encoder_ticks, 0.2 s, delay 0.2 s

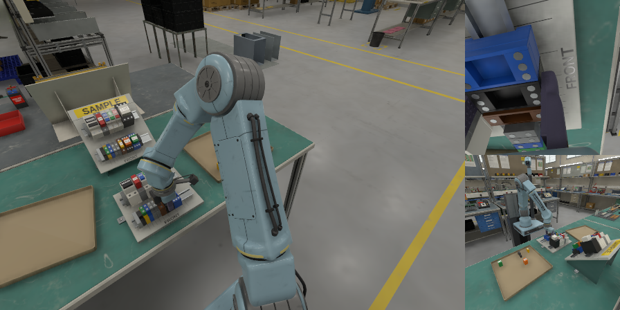R joints 28 35 38 123 -50 39 -61, 478 8 43, 2 0 -100, -100 0 -2, 59. Torso joints 518. Base. Camera 5 131 654, 58 -48 -66, -63 -77 0
2372,2444,2484,3450,1477,2496,1353,59,518,0,0,2048

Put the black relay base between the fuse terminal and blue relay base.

2370,2445,2483,3451,1477,2501,1352,69,518,0,0,2048
